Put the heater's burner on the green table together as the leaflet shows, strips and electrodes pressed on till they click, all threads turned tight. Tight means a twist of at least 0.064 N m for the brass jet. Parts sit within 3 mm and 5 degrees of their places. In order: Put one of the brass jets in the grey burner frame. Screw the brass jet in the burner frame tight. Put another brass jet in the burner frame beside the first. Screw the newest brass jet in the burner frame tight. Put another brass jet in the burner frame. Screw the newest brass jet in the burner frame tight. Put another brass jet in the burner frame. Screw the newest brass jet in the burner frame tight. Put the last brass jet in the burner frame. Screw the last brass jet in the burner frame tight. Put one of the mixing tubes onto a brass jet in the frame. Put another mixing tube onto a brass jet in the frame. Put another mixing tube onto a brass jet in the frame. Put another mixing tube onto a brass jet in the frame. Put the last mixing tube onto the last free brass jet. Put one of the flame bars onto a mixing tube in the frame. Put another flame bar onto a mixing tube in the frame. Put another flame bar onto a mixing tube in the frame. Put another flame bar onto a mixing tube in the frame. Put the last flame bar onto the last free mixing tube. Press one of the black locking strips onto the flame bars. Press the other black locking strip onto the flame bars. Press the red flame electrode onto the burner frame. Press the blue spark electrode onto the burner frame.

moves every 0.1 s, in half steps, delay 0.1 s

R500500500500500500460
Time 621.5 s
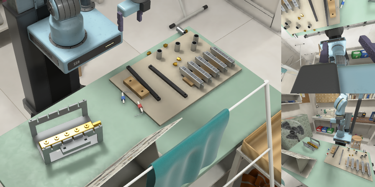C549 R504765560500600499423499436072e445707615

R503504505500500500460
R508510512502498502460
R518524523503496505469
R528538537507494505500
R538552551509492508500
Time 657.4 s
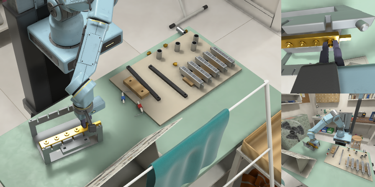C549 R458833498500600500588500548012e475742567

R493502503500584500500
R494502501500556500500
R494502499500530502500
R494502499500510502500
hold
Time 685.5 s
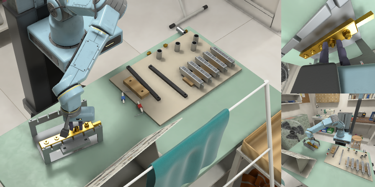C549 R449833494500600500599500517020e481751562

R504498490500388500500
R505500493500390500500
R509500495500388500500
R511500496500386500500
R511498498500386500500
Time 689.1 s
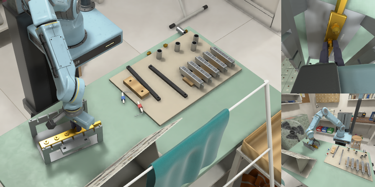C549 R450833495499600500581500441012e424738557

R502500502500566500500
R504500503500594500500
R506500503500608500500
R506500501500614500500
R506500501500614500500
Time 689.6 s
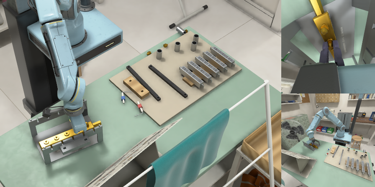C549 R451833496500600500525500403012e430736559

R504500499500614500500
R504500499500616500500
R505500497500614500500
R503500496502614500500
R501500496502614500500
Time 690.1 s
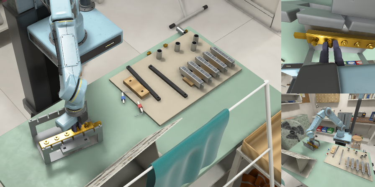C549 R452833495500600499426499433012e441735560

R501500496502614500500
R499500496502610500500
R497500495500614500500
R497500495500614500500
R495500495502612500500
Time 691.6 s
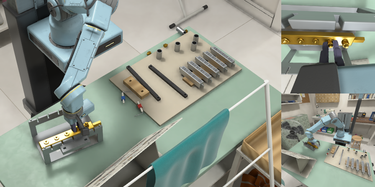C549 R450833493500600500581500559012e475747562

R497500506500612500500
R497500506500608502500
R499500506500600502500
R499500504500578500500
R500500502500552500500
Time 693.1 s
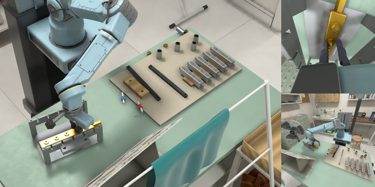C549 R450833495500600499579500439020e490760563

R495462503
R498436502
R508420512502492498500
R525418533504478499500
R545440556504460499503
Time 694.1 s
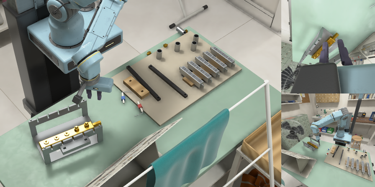C549 R466814517501600506599500488023e489736587

R573512594510434502500
R573512594510434502500
R572512589508434503500
R572512591508436503500
R573510594507434505500
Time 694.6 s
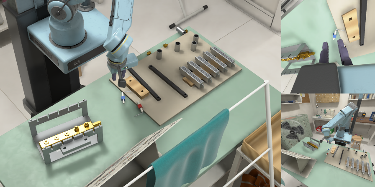C549 R487817542493599512587500549023e491727607

R574510592507434505500
R573512594507434507500
R571512593505436507500
R574510592503436507500
R572510591503436509500
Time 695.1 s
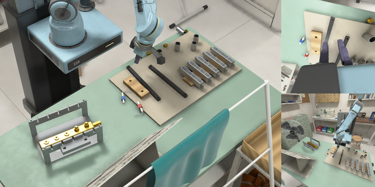C549 R507820567480598509541500591023e492725625

R574512592503436509500
R572512591501436508500
R572510591499436508500
R572510591499436508500
R567516584499440506500
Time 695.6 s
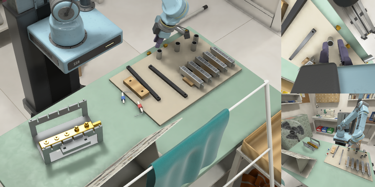C549 R527823592471595494481500598023e495727641

R555528570499450506500
R537532547499466504500
R519532521
R505522505500496500500
hold
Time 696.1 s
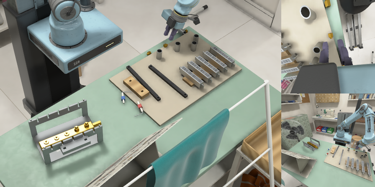C549 R540830608471594482445499584023e500732650

hold
hold
hold
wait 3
R498508498
R495516495
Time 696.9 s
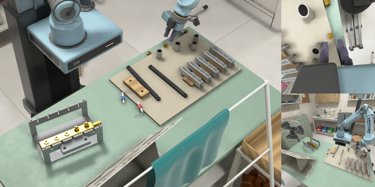C549 R540831608471594482445499583023e500733651

R491526494498502500500
R489534492
R491530492500502498500
R495520495
R496508499500500500500
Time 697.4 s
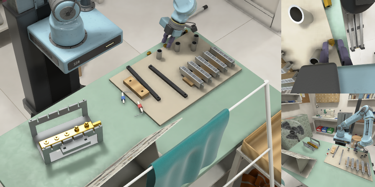C549 R538839606472594482446500584023e503736650

R498502502
R500500502
R500500502500500500477
hold
hold
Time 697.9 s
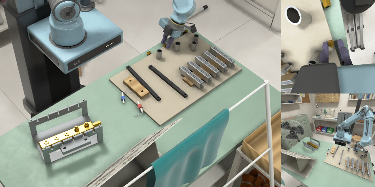C549 R538839606471594481446500584020e503736650

hold
hold
hold
hold
hold
R500488500
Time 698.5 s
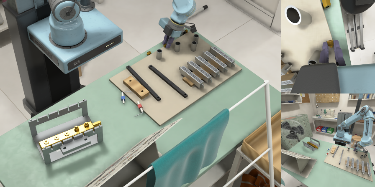C549 R537839606471594481446500584013e503736650

R498472498502500498500
R490448488508502489500
R479432478514502478500
R466444464522504463500
R457470456530506452500
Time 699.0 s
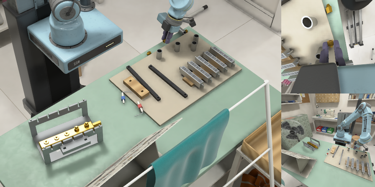C549 R535829604479597487446500584013e494727645

R459490457530506454500e425450416
R464500463525506460500e448472436
R469508468520506463500e463482443
R469508466520504465500e469488442
R469508466518504467500e476494439
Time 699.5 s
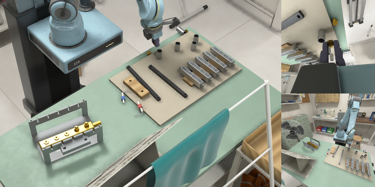C549 R525826594519598511451500587013e477715626

R471508469518504467500e478500436
R470510471518504467500
R471518469518504465500
R473526469518504465500
R478530474513502470500
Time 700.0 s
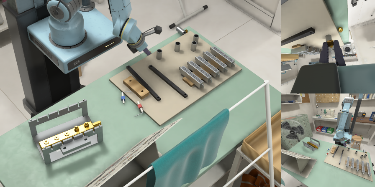C549 R516829585550583525455500589013e472716607

R488530486507500483500
R494524497503500494500
hold
R500502500
hold
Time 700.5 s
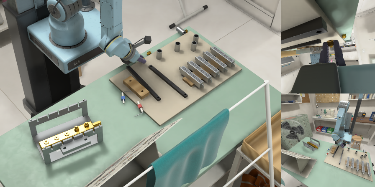C549 R513836582562573529456501590013e475722595

hold
hold
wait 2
R500506500
R500510500
R500512498
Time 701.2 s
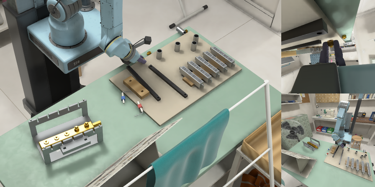C549 R513837582561573529456501590013e476723594

R500510498
hold
R500502500500500498510
R500500500500500498508
hold
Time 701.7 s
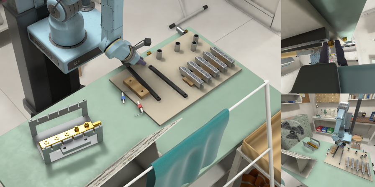C549 R513838582562573529456501590021e477724593

hold
hold
hold
hold
hold
hold
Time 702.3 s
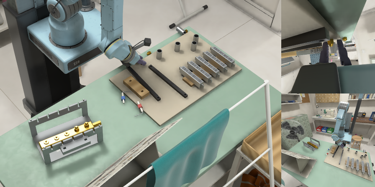C549 R513838582562573529456501590022e477724593

R500500498497498504500
R503498494494494509500
R503500496491484519500
R500502500485476526500
R498502502476468534500
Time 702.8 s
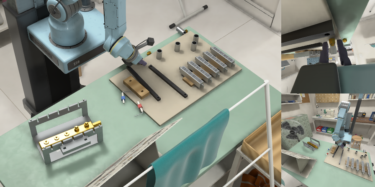C549 R513838581551580530448501586022e478723595

R498502502469462539500
R500504502465460541500
R500504500461460538500
R500502500464466531500
R500502500470472523500
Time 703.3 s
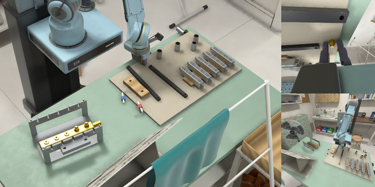C549 R513839581512598513422501562022e484721612

R500502500479480517500
R500502502486488510500
R496502501
R493502503498498502478
R496500501
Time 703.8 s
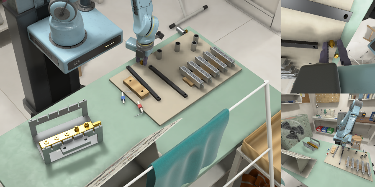C549 R513839581500600500414500551022e489723623

hold
hold
hold
hold
hold
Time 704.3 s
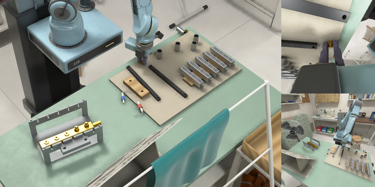C549 R512839581500600500414500551012e489722623

hold
R500488500
R497476495500496500500
R483466479500482500500
R469460458500466500500
R452462437500450500500
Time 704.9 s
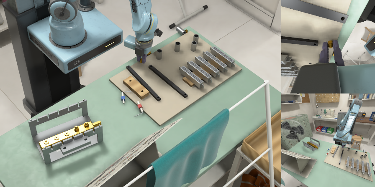C549 R511835579500600500411500545012e485720623

R438470421500436500500
R434474412502430500500
R434474412500428500500e458492446
R434472412500428500500
R434472412500428500500
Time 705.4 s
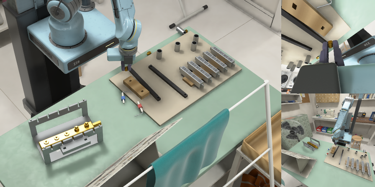C549 R494826559500600500401500488012e472715609

R434474412498428500500
R433474414498428500500
R431472413500428500500
R432474411500428500500
R432474409498428500500
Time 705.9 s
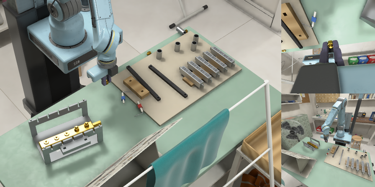C549 R476818535500600500430500428012e460715595

R435474414498430500500
R435472414500430500500
R434474412500428500500e466524448
R432484411498428500500
R433498414498428500500
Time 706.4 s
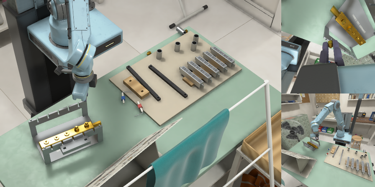C549 R457811511500600500491500400012e450720581

R440530421500436500500
R452562435500448500500
R470578459500466500500
R487576482498484500500
R497554495498494500500
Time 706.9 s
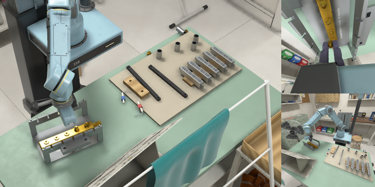C549 R442821492500600501542501409012e440732563

R500534500
R500516500
hold
hold
hold
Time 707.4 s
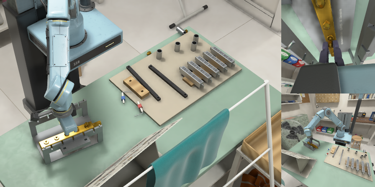C549 R442829491500600500545500411012e440735560

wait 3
R502506500
R502510500
R502512500
R502510500
R500510500
R500508500
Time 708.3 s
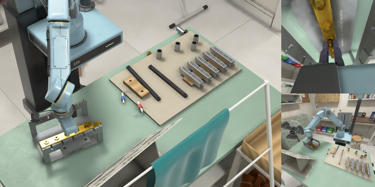C549 R442832491500600500545500410012e440736559

hold
hold
hold
R500502500500516500500
R502502500500538500500
R504502501500568500500
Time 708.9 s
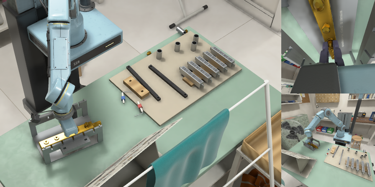C549 R443833491500600500540500409012e441737559

R504502501500592500500e542504503
R504502499500606500500
R504502499500614500500
R505502497502614500500
R503502496502612500500
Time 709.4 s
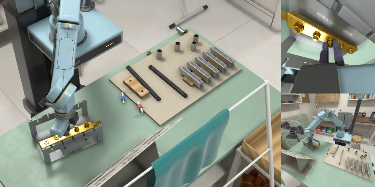C549 R444833491500600499457500410012e451738559

R501502496500616502500
R501502496502614500500e551524498
R499502496502612500500
R497502495502612500500
R497502495502614500500
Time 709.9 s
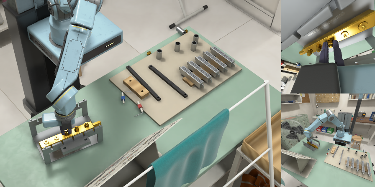C549 R444833490500600500400500495012e463743559

R494502497502614500500
R494502497500614500500
R494502499500612500500e543538495
R492502499502612500500
R492502501502614500500
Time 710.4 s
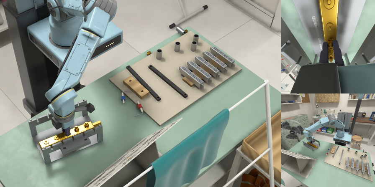C549 R444833488500600499449501586012e474751558

R492502501500614500500
R493502503500614500500e537546494
R493502503500614500500
R495502505500612500500
R495502505500612500500e529552495
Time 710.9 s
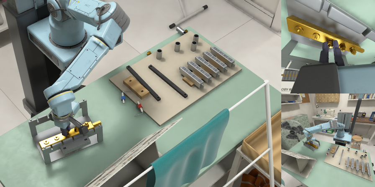C549 R442833489500600500552500585012e484763557

R497500506500614500500
R497500506500614500500
R499500506500614500500e523556494
R501500506500614500500
R501500504500610500500
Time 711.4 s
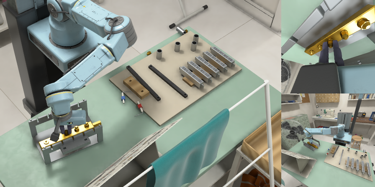C549 R442833490500600500600500494012e491777555

R501500504500610500500
R504500503500604500500e513560496
R502500502500578500500
R502500500500550502510
R500500500500524502508
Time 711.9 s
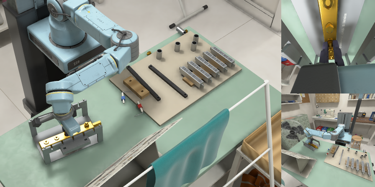C549 R442833491501600500554500416012e494791554

R500500500500506500500
hold
R500502500500496500500
R496502501500482500500
R493500503500464500500
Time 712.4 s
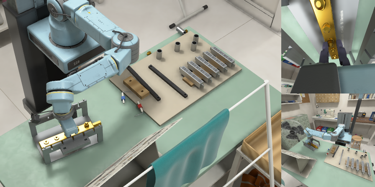C549 R442833491500600500545500411020e495793554

R492498501500434500500
R492500497500408500500
R493500493500394500500
R497500491500388500500
R500500490500386500500e481452503
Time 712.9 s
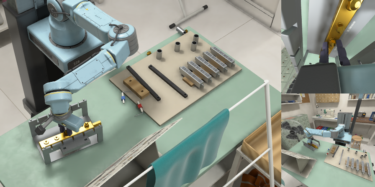C549 R441833491500600500591500459020e492782555

R500500490500386500500
R501500492500386500500
R503498492500386500500
R507498493500388500500
R507500493500388500500e473458504
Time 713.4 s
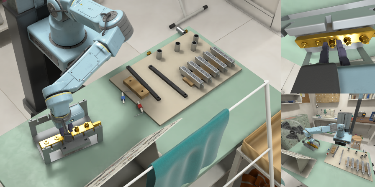C549 R441833489500600500579500562020e486768556

R509500495500386500500e473460504
R511500498500388500500e469458505
R510498500500386500500e466458507
R510500502500388500500e466462507
R510500504500388500500e466462507
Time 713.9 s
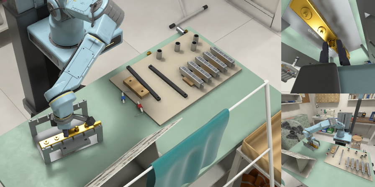C549 R443833487500600500483500599020e478756557

R507500507500388500500
R507500509500388502500
R505500509500388502500
R503498509500386500500
R500498510500386500500
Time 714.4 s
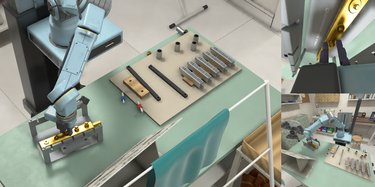C549 R445833489500600500405500532020e467746559

R498500510500390500500e463478504
R498500510500388500500e463480502
R494500509500388500500
R493500507500386500500
R491500505500388500500
